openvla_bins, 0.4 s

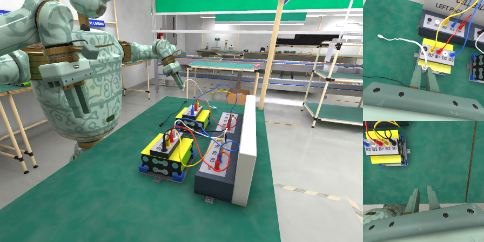R -251 -26 484, 14 92 38, -14 40 -91, 20. L 1 -178 975, 48 86 20, -33 38 -86, 13. Base. Camera 431, 1 -91 -41

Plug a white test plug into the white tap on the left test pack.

128 128 128 128 128 128 47 148 166 74 115 142 94 0 128 128 128
